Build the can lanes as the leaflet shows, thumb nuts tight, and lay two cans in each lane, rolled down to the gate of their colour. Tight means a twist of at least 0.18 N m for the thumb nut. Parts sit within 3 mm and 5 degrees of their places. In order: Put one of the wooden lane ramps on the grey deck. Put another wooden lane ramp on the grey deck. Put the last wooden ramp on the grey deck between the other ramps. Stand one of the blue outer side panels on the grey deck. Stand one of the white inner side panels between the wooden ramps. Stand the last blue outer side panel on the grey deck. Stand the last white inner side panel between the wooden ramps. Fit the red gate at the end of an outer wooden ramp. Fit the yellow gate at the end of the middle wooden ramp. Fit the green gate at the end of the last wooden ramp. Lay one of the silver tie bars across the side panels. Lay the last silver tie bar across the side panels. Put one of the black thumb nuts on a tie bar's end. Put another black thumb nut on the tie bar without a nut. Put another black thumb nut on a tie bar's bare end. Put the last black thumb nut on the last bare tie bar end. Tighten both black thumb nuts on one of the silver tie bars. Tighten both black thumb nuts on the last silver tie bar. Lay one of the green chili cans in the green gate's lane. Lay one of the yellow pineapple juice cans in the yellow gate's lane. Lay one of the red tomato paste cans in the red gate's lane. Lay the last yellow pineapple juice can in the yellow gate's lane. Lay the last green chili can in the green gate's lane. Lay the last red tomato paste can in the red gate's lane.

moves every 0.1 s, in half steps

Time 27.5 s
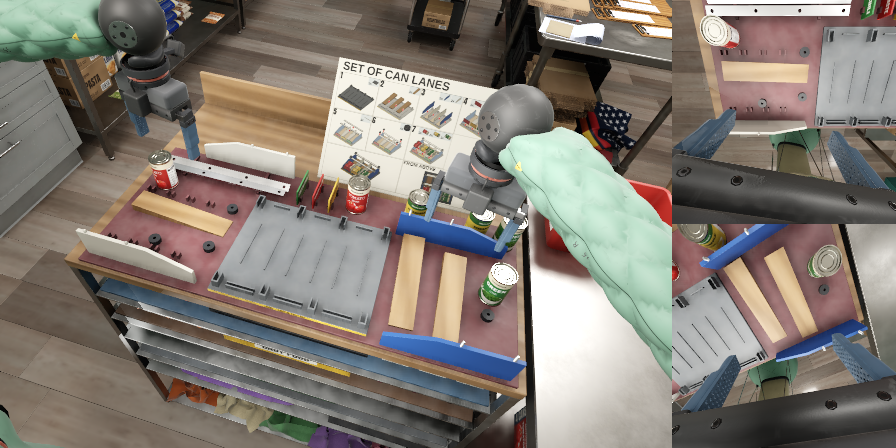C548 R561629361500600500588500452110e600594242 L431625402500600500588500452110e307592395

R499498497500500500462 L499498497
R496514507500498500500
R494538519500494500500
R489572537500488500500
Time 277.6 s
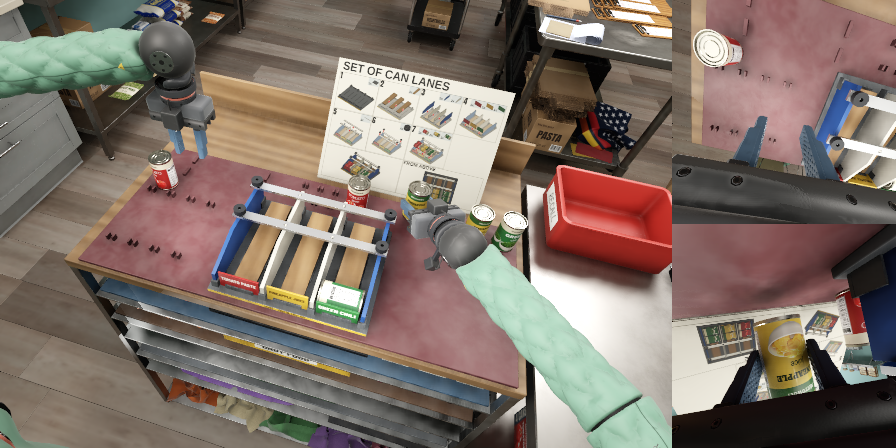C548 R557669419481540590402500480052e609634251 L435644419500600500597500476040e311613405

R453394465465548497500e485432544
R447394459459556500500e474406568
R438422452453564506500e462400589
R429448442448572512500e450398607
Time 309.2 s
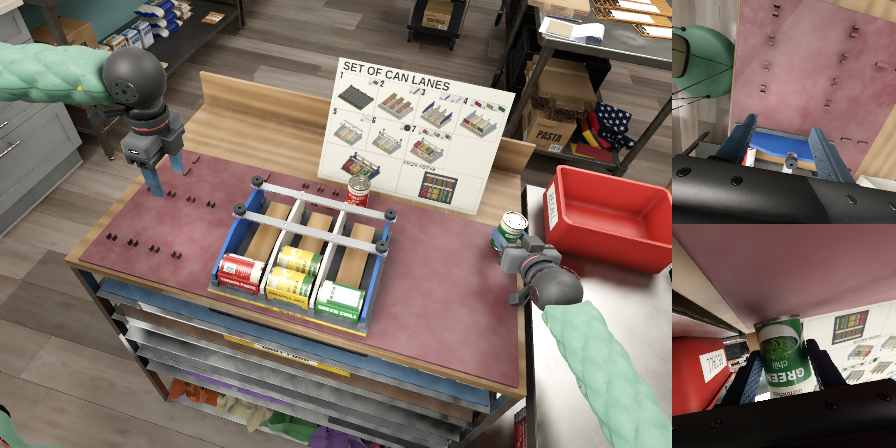C548 R611678404497536593400500497052e611643227 L429644397500600500527500596062e303602396

R431448480472478496500
R397448470460466494500e498458524
R381452463450458491500
R372456459446454486500
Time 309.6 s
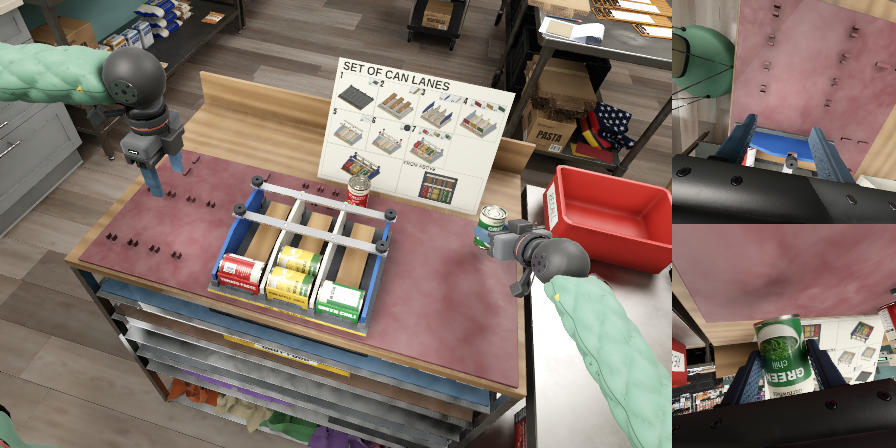C548 R592668398480559578403501475052e611634229 L428644397500600500527500596062e302602396

R375460458446454482500
R374458455446454477500
R375456453448454474500e483432591
R379456454453454469500e477424595
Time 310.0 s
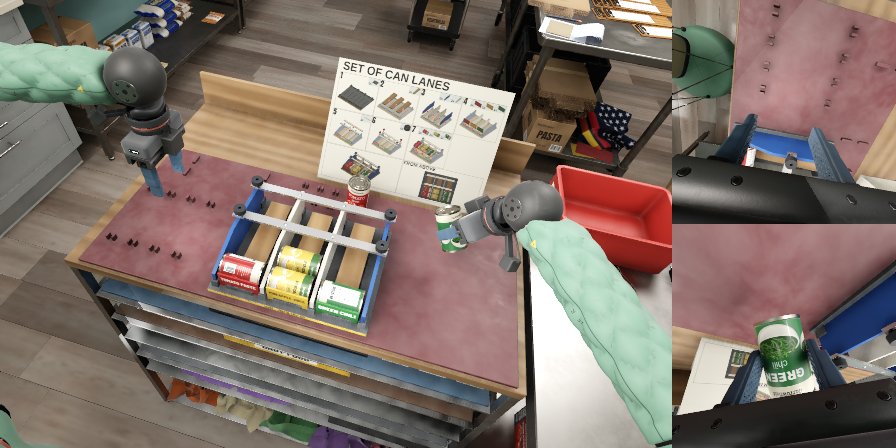C548 R567661389473586543416501445052e608622241 L429644397500600500527500596062e303602396

R381454455453454465500e469416602
R383456456456454460500
R385458456460454457500
R389466457465454456500
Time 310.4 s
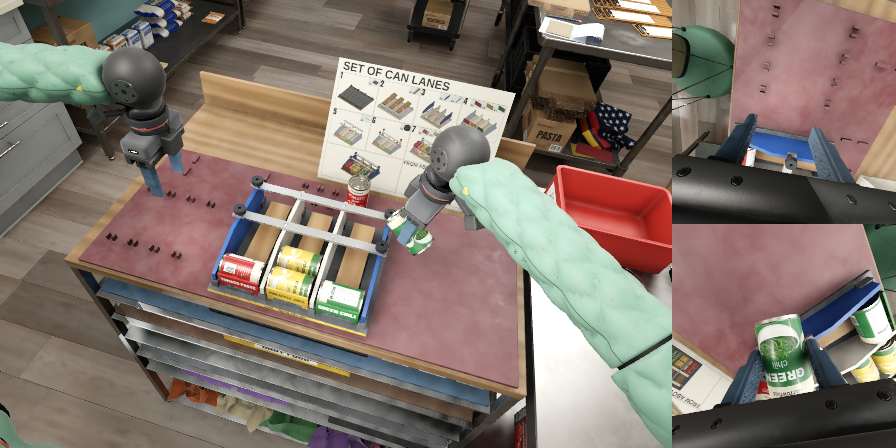C548 R543652379491599507440500420052e601605260 L428644397500600500527500596062e303602396

R398480462471458454500e444426601
R410494468476462457500e442432592
R425514474483468465500
R444530481488476473500
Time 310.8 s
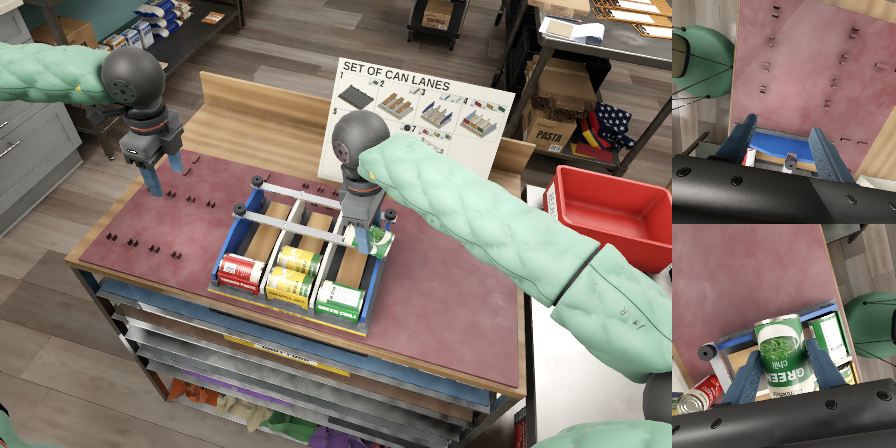C548 R524651372522597492464500407052e590591276 L428644397500600500528500596062e303602396

R463534484493484480500
R476528489496490486500
R488514493498494495500
hold
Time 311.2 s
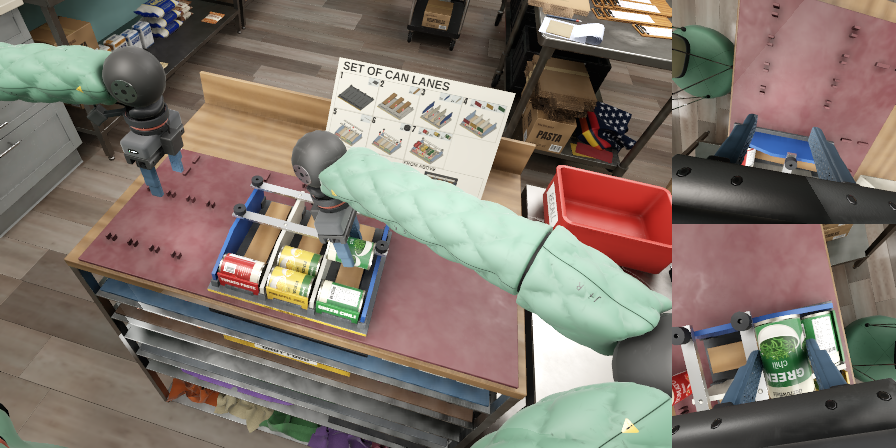C548 R519658370533594490473500404052e586589284 L428644397500600500528500596062e303602396

hold
hold
hold
hold
R502498497
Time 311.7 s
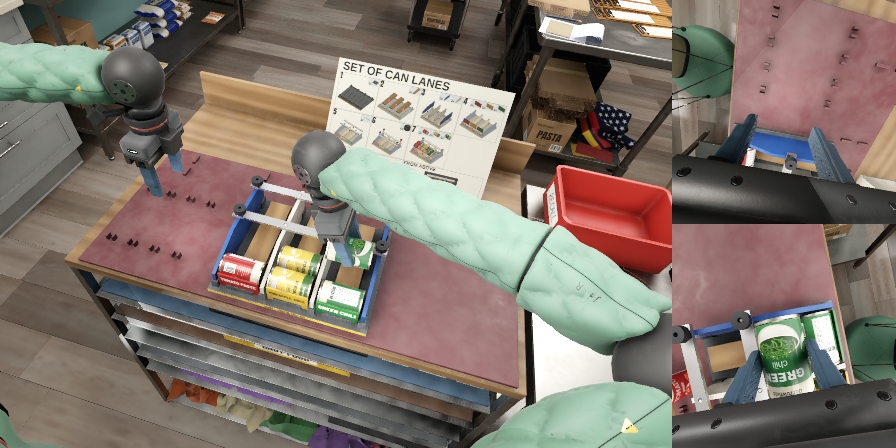C548 R518658370533594491473500404052e586589284 L428644397500600500527500596062e303602396

R505498496
hold
hold
hold
